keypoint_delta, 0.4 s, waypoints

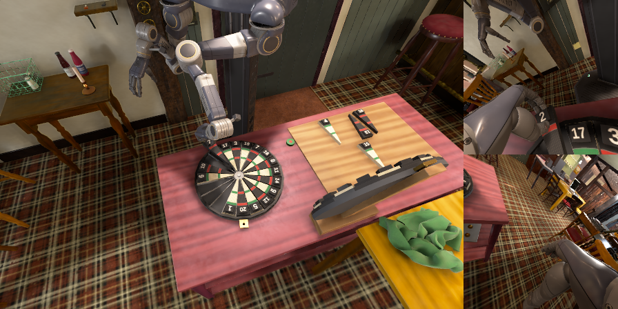R -423 703 897, 0 100 0, -50 0 -87, 96, tips 15 -12 123, 21 106 124, 4 106 125, -13 107 122, -28 104 102. L -124 820 656, -3 100 5, 66 6 -75, 21, tips 15 -29 124, 24 -64 125, 6 -65 124, -10 -42 56, -22 -42 51. Base. Camera 887, -2 82 58, 100 3 0

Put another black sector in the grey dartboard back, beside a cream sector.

R500500500500500500500500500 L512511486490500511509502488t503479493i498513496m500508497r500500500l500500500 B500500500
